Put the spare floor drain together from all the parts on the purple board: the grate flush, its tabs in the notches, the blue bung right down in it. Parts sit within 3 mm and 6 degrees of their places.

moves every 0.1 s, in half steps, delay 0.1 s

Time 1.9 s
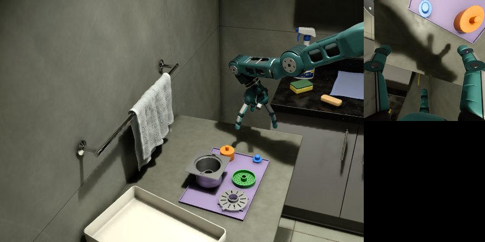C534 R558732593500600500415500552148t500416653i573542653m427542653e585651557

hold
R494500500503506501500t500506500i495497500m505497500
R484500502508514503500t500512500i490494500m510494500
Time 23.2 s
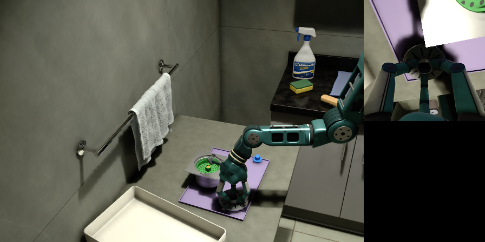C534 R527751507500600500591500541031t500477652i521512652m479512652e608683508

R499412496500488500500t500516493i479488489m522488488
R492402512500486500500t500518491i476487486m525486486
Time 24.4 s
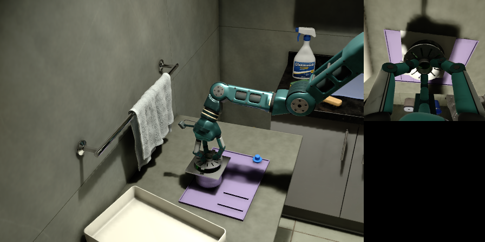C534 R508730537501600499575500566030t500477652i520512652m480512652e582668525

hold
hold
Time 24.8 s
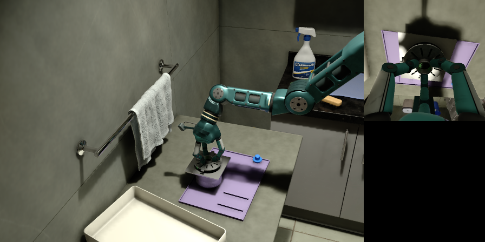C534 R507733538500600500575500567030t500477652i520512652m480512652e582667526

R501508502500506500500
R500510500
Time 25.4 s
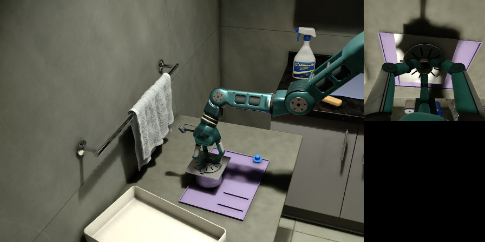C534 R507736538500600501577500564030t500477652i520512652m480512652e582667525

R500506500
R500504500
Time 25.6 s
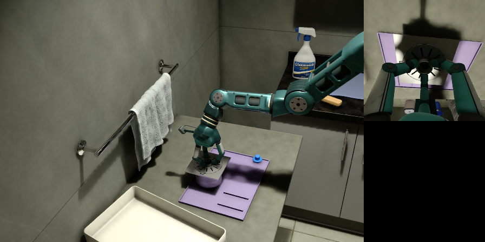C534 R507737538500600501577500564030t500477652i520512652m480512652e581667525

hold
hold
Rt500511495i485492493m515492493
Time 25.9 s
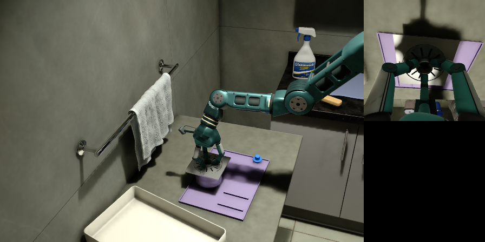C534 R507737538500600501577500564030t500477652i520512652m480512652e581667526

Rt500501500i499500500m501500500
Rt500499500i501500500m499500500
R502500499t500499500i501501500m499501500
Rt500498500i501501500m499501500
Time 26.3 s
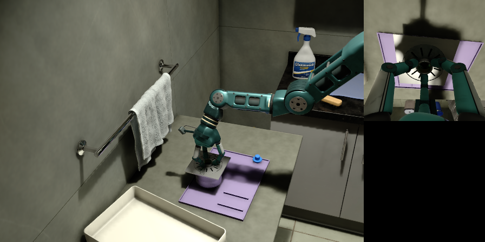C534 R507737538500600501577500564034t500475652i522513653m478513653e581667526

Rt500498500i502501500m498501500
Rt500497500i502501500m498501500
R501494502
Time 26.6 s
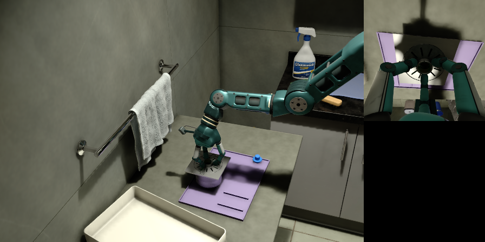C534 R507737538500600501577500564037t500473652i523514653m477513653e581667525

R506478504i502501500m498501500
R521468511t500499500
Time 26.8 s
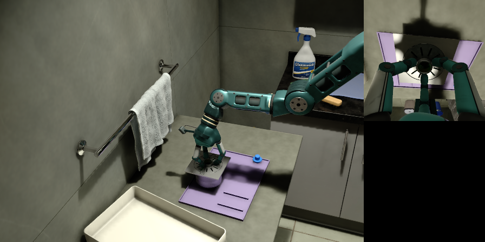C534 R508736538500600501577500564040t500472652i524514653m476514653e581667525

R552474525t500499500
R578486536497502499500t500504500i495497500m505497500
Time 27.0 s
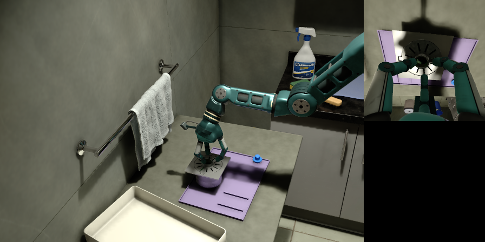C534 R511732540500600501577500564042t500471652i525515653m475515653e584669525

R591496542i495497500m505497500
R594502545t500504500m505497500
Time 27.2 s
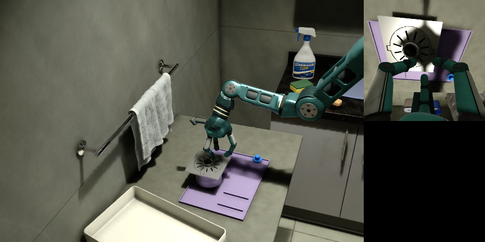C534 R518731543500600500577500564041t500472652i525514653m475514653e591673526

R594508543502502499500t500501500i498499499m502499499
R591514542t500507498i490494496m510494496
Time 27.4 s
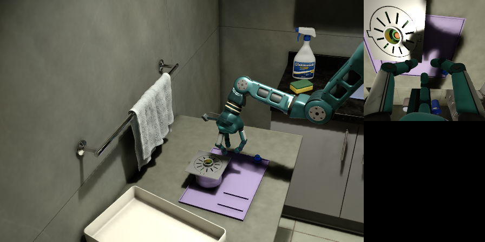C534 R531731550499600500577501563032t500475652i521512653m480512653e598677526

R591522542t500502500i499499500m501499500
R586532540t500505498i493496497m507496497
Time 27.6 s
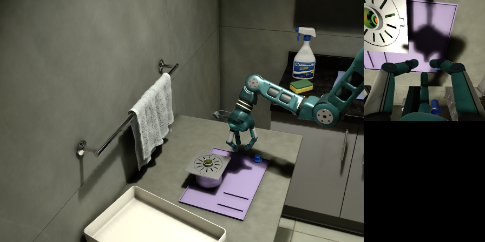C534 R541733554499600500578500563024t500478651i517510651m484509651e605680525

R574544536t500498501i504502502m496502502
R556550528499502498500
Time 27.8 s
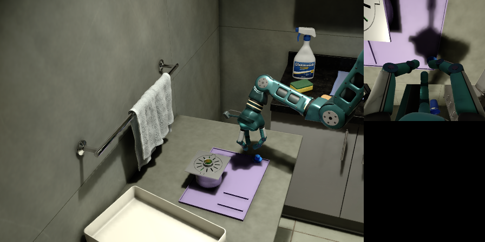C534 R548736557499600500578500563023t500479651i516509651m484509651e611682524

R534550515
R513538506
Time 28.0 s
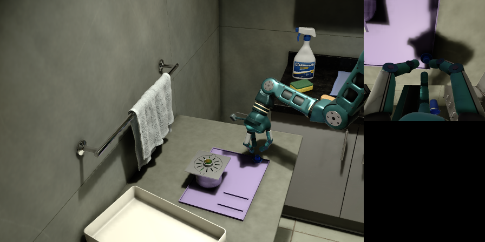C534 R555743561500600500578500562026t500478652i518511652m482510652e614683524

R503518503
hold
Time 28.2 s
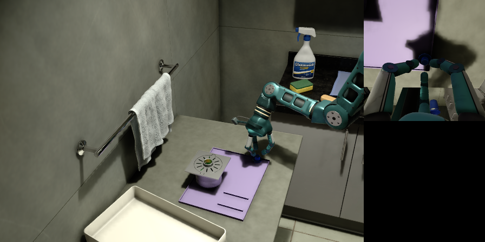C534 R556746561500600500578500562028t500477652i519511652m481511653e615683524

hold
R500510500
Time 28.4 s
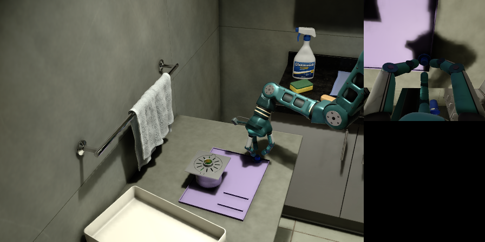C534 R556747562500600500578500562028t500477652i519511652m481511653e615683524

R499520498
R499524498
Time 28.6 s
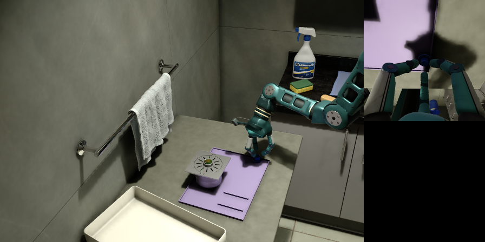C534 R556748561500600500578500562028t500477652i519511652m481511653e615683524

R498522501
R498516501
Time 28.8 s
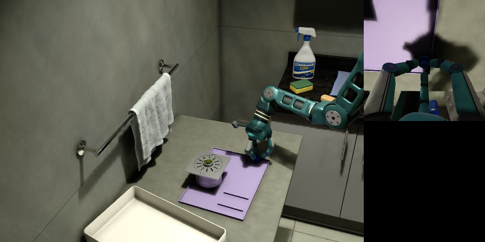C534 R556751561500600500578500562028t500477652i519511652m481511653e614683525

R500510500t500502500i498499500m503498500
R502508499t500504500i496497500m505497500
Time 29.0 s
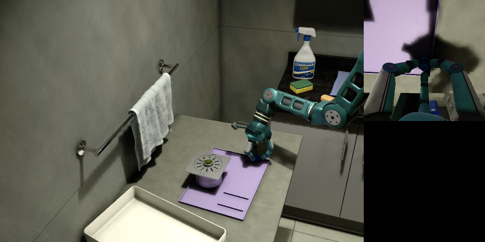C534 R556752561500600500578500562028t500477652i519511652m481511653e614682525

Rt500504500
R500502500t500504500i495497500m505497500
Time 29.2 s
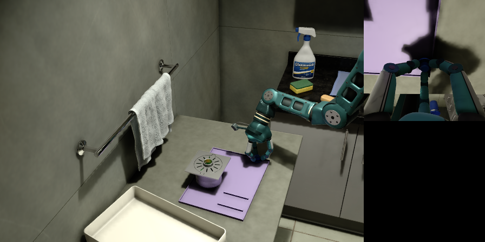C534 R556753561500600500578500562023t500480652i517510653m484509653e614682525

Rt500504500i495497500m505497500
Rt500504501i499500500m501500500
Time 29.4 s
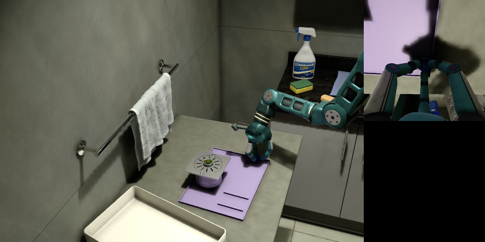C534 R556753561500600500578500562018t500482652i515509653m486508653e614682525

Rt500502500
Rt500507496i488493493m512493493
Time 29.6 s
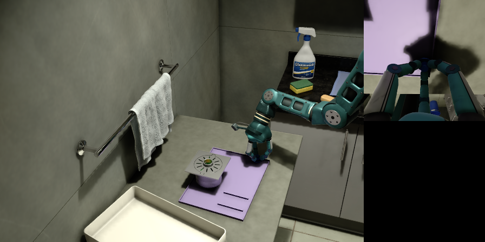C534 R556753561500600500578500562017t500483653i515509653m486508654e614682525

Rt500515491i477487486m523487485
Rt500521487i471483479m529483478
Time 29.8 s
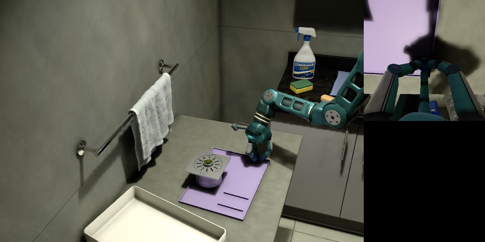C534 R556753561500600500578500562015t500484652i514508652m487508653e614682525

Ri472484480m528484479
R500496500t500519489m528484480
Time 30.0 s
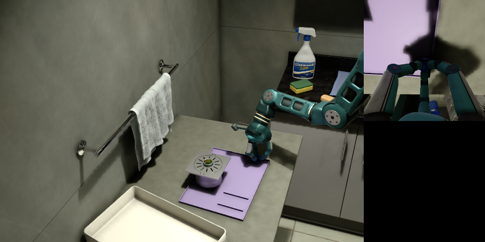C534 R556753561500600500578500562013t500485651i513508652m488507652e614682525

R500478500
R495456498
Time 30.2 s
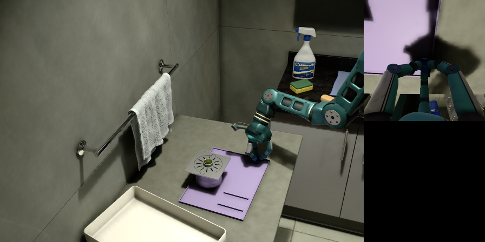C534 R556752561500600500578500562013t500485651i513508652m488507652e614682525

R482432492
R464418484
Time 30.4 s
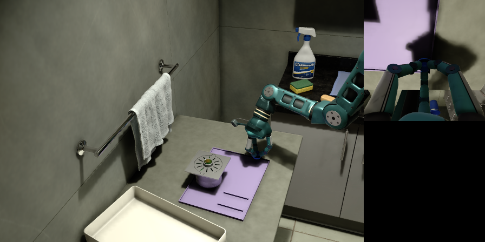C534 R555746561500600500578500562013t500485651i513508652m488507652e614683524

R442424473
R424438463
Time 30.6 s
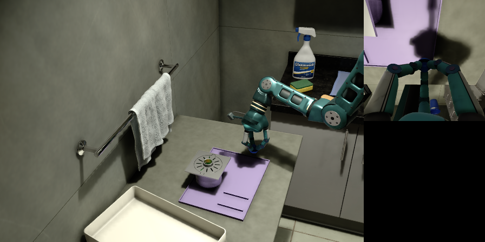C534 R552739560500600500578500562013t500485651i513508652m488507652e613682524

R411454457
R404466455
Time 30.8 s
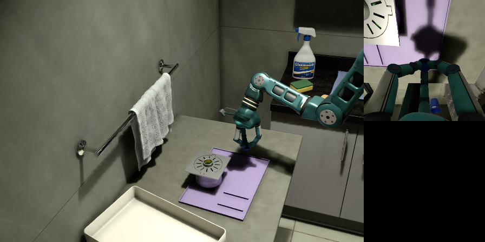C534 R542731554500600500578500562013t500485651i513508652m488507652e608681525

R401478454
R403486454
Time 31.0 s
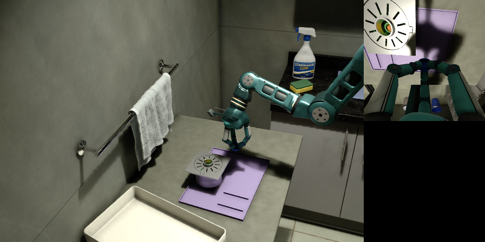C534 R531728550501600500578499562013t500485651i513508652m488507652e602679526

R406492455
R411496459
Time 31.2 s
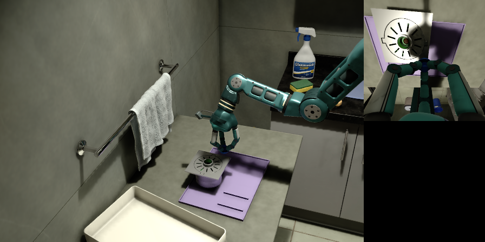C534 R520727544501600500578499562013t500485651i513508652m488507652e594675526

R433504470
R458512480
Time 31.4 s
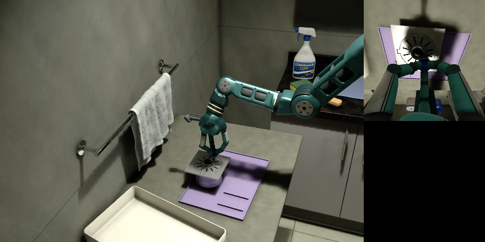C534 R513726541501600500578499562013t500485651i513508652m488507652e587671525

R481508490
hold
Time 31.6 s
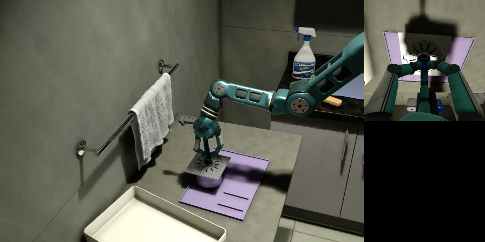C534 R507728538501600500578499562013t500485651i513508652m488507652e583668525

R501500502i472485480m528485480
hold
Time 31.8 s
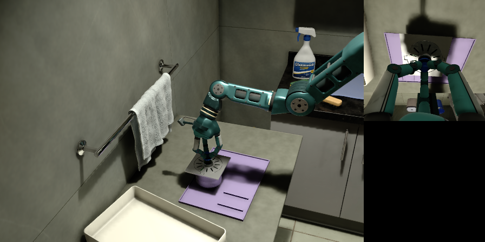C534 R507728538500600500578500562013t500485651i513508652m488507652e582668525

Ri472485480m528485480
Ri472485480m528485480
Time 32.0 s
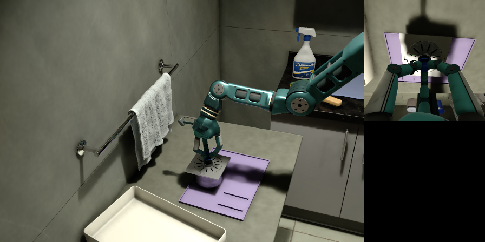C534 R507728538500600500578500562013t500485651i513508652m488507652e582668525

R500504500i472485480m528485480
R500508500i472485480m528485480
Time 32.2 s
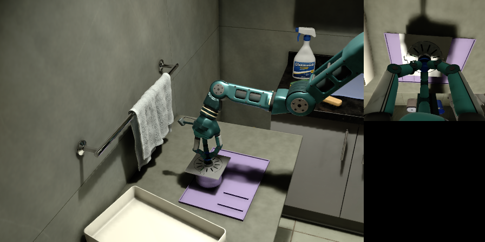C534 R507728538500600500578500562013t500485651i513508652m488507652e582668525

R500510500i472485480m528486480
R500510500i472485480m528486480
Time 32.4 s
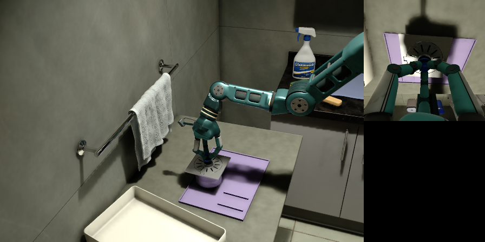C534 R507729538500600500578500562013t500485651i513508652m488507652e582668525

R500512500i472485480m528486480
R500512500i472485480m528486481
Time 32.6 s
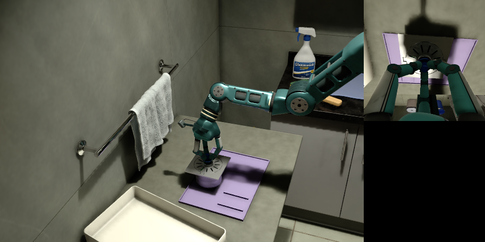C534 R507730538500600500578500562013t500485651i513508652m488507652e582668525

R500512500i472485480m528486481
R500512500i472485480m528486481
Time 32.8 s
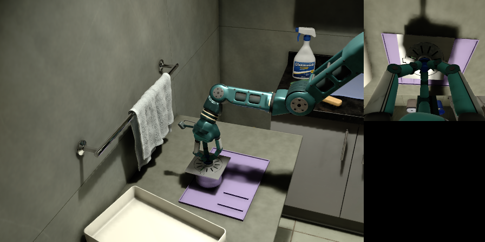C534 R507732538500600500578500562013t500485651i513508652m488507652e582668525

R502518499i472486481m528486481
R500522500i472486481m528486481
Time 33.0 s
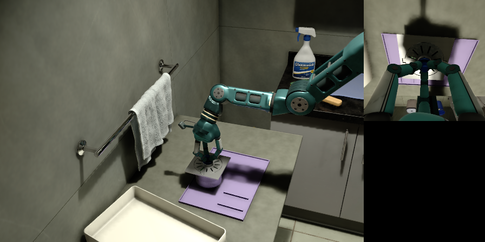C534 R507732538500600500578500562013t500485651i513508652m487507652e582667525

R500526500i472486481m528486481
R498522501i472486481m528486481
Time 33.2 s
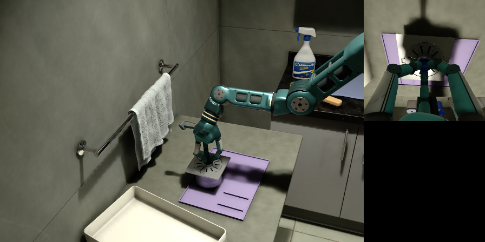C534 R507733538499600500578500562013t500485651i513508652m488507652e582667525

R500520500i472486481m528486481
hold
